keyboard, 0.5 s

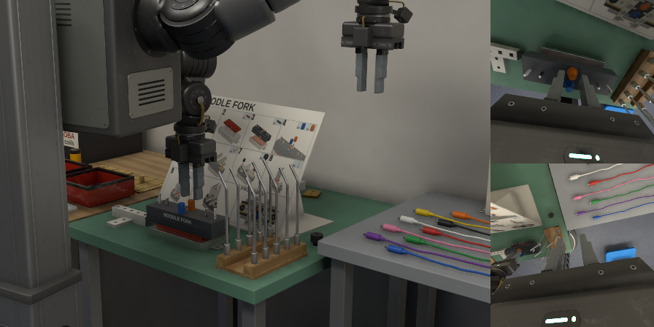R 241 198 1411, 0 100 0, 76 0 -65, 28. L -118 446 1534, 0 100 0, 76 0 -65, 28. Base. Camera 549, 0 24 97, 100 0 0

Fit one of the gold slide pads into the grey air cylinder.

L> a32 r20 w76 i2 q9 l1 z26
